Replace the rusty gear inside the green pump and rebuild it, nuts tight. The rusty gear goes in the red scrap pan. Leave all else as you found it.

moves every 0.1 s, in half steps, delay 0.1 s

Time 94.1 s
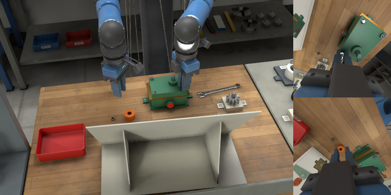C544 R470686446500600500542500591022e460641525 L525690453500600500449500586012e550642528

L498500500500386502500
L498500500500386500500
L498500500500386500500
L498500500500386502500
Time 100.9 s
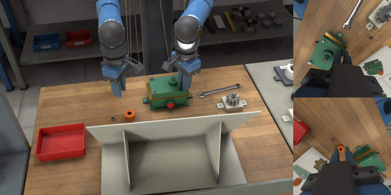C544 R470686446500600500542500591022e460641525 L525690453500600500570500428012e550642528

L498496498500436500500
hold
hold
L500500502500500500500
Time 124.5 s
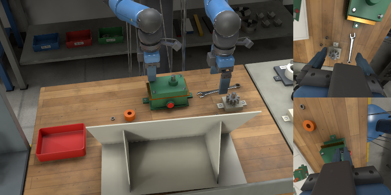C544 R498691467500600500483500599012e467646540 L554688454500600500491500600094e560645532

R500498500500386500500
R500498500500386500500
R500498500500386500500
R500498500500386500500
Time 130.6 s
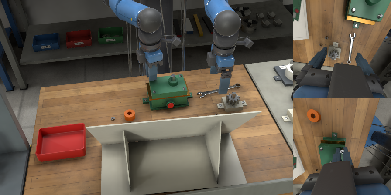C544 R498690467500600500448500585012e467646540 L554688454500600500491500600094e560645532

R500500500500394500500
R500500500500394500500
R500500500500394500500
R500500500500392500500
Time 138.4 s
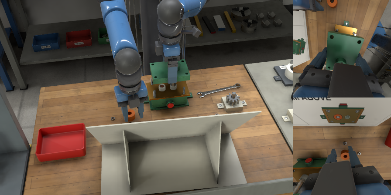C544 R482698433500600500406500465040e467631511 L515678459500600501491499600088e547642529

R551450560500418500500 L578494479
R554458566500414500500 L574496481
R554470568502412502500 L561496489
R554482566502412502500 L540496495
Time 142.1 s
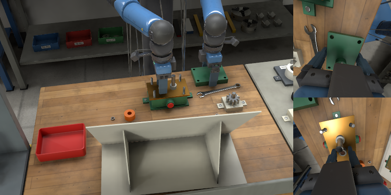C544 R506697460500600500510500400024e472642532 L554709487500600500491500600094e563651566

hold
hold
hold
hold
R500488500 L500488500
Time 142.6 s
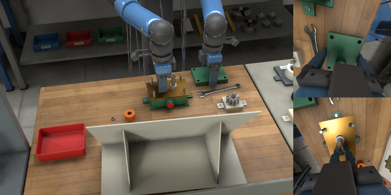C544 R506697460500600500510500400023e472642532 L554709487500600500491500600094e563651566

R500474500 L500474500
R498460502 L500456500
R495454505 L498444498500500500460
R485466508 L490444487500500500460
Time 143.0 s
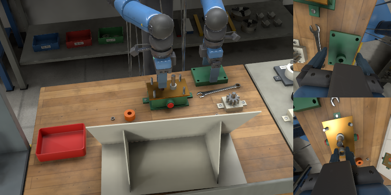C544 R506689460500600500510500400023e472642532 L554700486500600500491500600094e563651565

R475482513 L480454470500500500460
R475492511 L464466450
R477498511 L450476433
R464500518 L442480432500500500460
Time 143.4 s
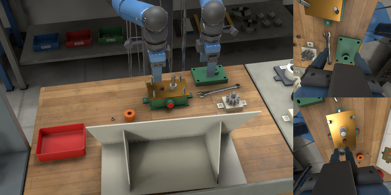C544 R501686463500600500510500400023e470644534 L548693478500600500491500600076e562651558

R443504527 L441480441500500500472
R426520539 L449484460
R417536544 L461488476
R415546546 L474492487
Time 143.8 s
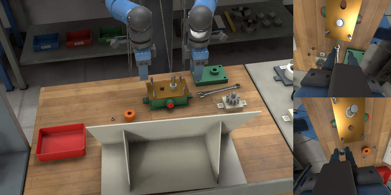C544 R488690469500600500510500400023e464647542 L536689467500600501491499600041e557648543

R419550544 L483494490
R428550537 L470494487
R443546529 L453494481
R466544518 L439496477
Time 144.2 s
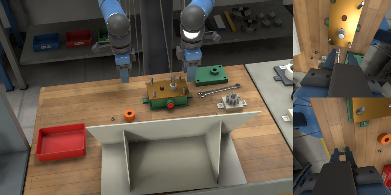C544 R471700479500600500510500400023e457650556 L529688464500600500491500600041e554647539

R485544506 L435498482
R496534500 L448498488
R500522500 L469498492
R502510502 L488498497
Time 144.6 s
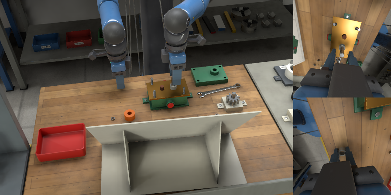C544 R468709480500600500510500400023e456651559 L517688461501600500491500600041e549644533

L496498500
hold
hold
hold
hold
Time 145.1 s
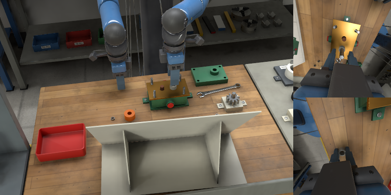C544 R468710480500600500510500400023e456651560 L516687461500600500491500600041e548644532

hold
L502500500
L502502500
hold
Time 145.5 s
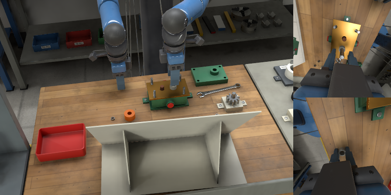C544 R468710480500600500510500400023e456651560 L516688461500600500491500600041e548644532

hold
hold
L500510500
L500524502
L500534502
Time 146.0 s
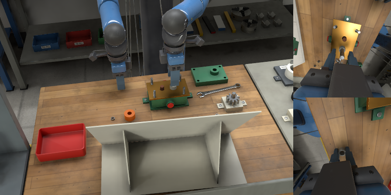C544 R468710480500600500510500400023e456651560 L516690461500600500491500600041e548644533

L500538500
L500528500
L500516500
hold
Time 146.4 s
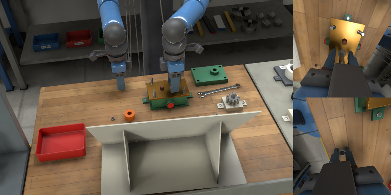C544 R468710480500600500510500400023e456651560 L516696461500600500491500600041e549644533

hold
R500500500500500500517 L500498500498500500460
hold
hold
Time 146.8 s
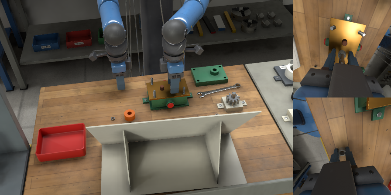C544 R468710480500600500510500400023e456651559 L516697461500600500491500600040e549644534

hold
hold
hold
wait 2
L500490500
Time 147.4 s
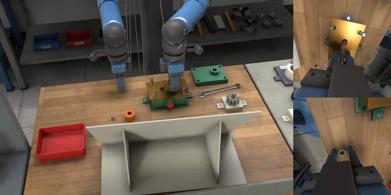C544 R468710480500600500510500400040e456651560 L516697461500600500491500600023e549644534

L500476500
L500456500
R500496500 L500440500
R500486500 L500432500
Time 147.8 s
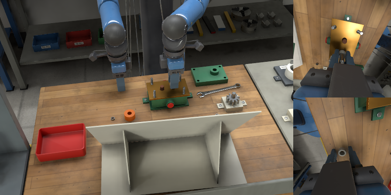C544 R468710480500600500510500400040e456651559 L516690461500600499491501600023e548644533

R500474500500500500540 L504434500
R506460497500500500540 L512454497
R519448492500500500540 L519476494
R544450481500500500540 L521492491
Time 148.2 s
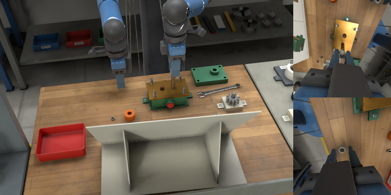C544 R469703480500600500510500400051e457651558 L518678460500600499491501600023e548643531

R569458472502500500536 L521502491
R584458464 L531514488
R592458459 L544528483
R596464458 L556546477
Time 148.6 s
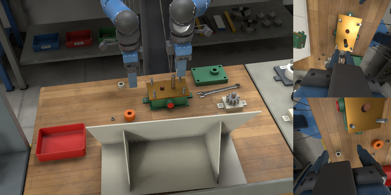C544 R484693473500600500510500400094e462648546 L524679457500600500491500600023e551643530

R596470458 L566560476
R590482461 L568568476
R580492464 L566572476
R557498475 L558568477
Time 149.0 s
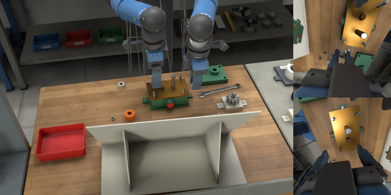C544 R505688464499600501510501400094e472643533 L538693452500600500491500600023e556643529

R533498486 L546560482
R513500494 L527550491
L508542497
L500530500
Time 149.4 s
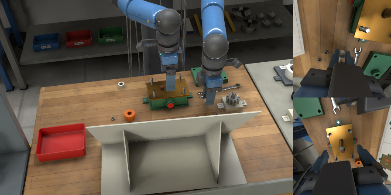C544 R511687460500600501510501400094e475641530 L546705448500600500491500600023e558643528

L498518500
L500508500
hold
hold
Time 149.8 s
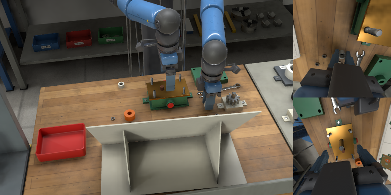C544 R511687461500600500510500400094e474641530 L546710448500600500491500600023e558643527

R500498500
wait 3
L500500500500500500517
hold
R500500500
hold
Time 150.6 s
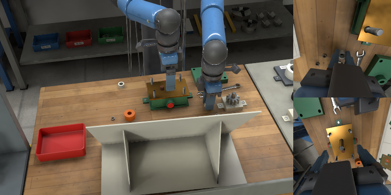C544 R511687460500600501510500400094e474641530 L546710448500600500491500600023e558643527

hold
hold
R500504500 L500494500
R500512500498502500500 L500484500
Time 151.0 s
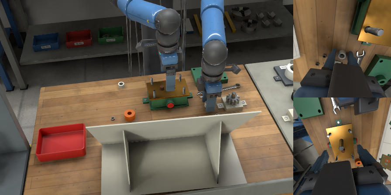C544 R511688460500600500510500400094e474641530 L546710448500600500491500600040e558643527

R500524500 L502468502500500500490
R500536500 L508452501
R500538500 L528446501
R500532500 L554452500
